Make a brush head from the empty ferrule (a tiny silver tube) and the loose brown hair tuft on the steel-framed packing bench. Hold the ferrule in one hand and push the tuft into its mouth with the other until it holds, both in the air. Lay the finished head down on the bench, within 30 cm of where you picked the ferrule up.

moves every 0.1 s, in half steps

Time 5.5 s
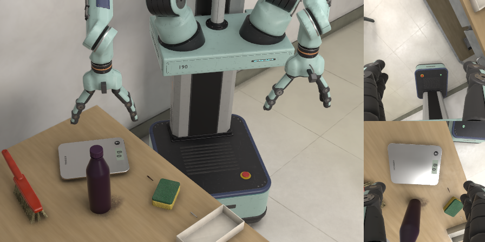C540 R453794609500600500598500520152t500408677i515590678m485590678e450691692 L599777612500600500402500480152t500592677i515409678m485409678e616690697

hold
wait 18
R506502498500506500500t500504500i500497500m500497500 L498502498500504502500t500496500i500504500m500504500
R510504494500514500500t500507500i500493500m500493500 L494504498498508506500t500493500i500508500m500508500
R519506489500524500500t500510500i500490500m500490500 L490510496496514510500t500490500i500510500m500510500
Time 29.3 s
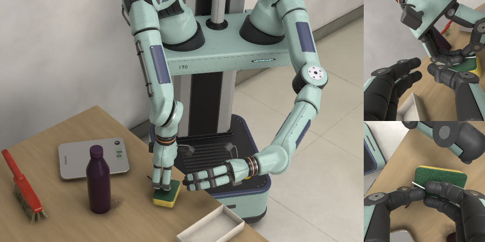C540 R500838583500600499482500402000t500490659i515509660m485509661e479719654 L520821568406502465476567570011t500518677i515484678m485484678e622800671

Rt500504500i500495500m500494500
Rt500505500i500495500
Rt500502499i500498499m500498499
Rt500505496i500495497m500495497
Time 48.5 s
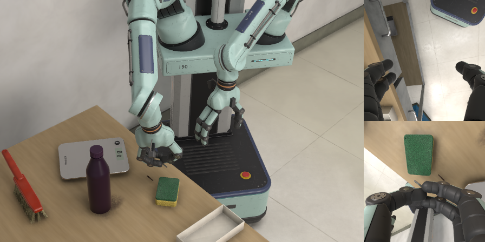C540 R498822591516597520403513518000t500493659i515505660m485504660e481714656 L544823629496600494580506560124t500575676i515428678m485429678e598702685

R490516554497542516500 Lt500494500i500511500m500511500
R488518553497544516500 Lt500493500i500511500m500511500
R490520554497546514500 Lt500492500i500511500m500512500
R490524552495546514500 Lt500491500i500512500m500512500
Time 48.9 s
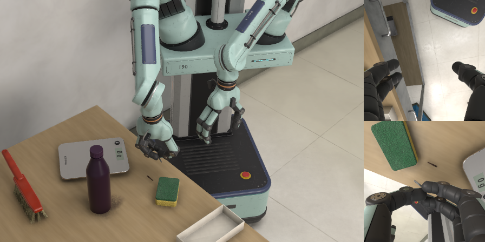C540 R496826601512598514410505544000t500493659i515505660m485504660e482703663 L544823629496600494580506560106t500569677i515439678m485440678e598702685

R490526550495544514500 Lt500491500i500512500m500512499
R492530548495544512500 Lt500491500i500512496m500512494
R492534546493546512500 Lt500491500i500512490m500512489
R492540540493546512500 Lt500491500i500512486m500511485
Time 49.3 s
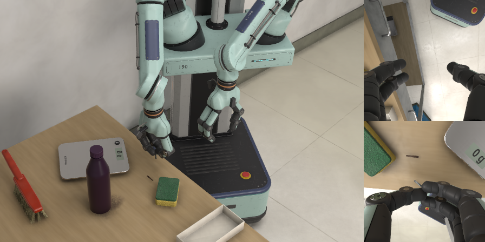C540 R493833612506600506433499574000t500493659i515505660m485504660e486698667 L544823629496600494580506560077t500557677i515456674m485458672e598702685

R492540534494544510500 Lt500491500i500511486m500510488
R495538526494536508500 Lt500490495i500510491m500510493
R497534518494528506500 Lt500489489i500510495m500510497
R500528510496518504500 Lt500489485i500509499m500510499
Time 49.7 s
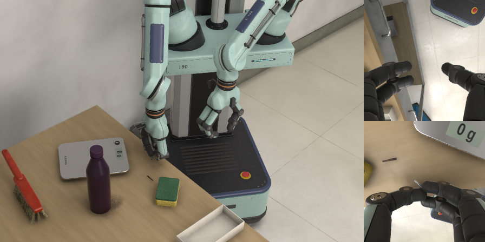C540 R492841617501600501455500589000t500493659i515505660m485504660e492698667 L544823629496600494580506560052t500544672i515470660m485470661e598702685

R500524504 Lt500490486i500510499m500510499
R498520502 Lt500490492i500511500m500511500
R500516502 Lt500492496i500505500m500505500
Lt500493499i500505500m500505500
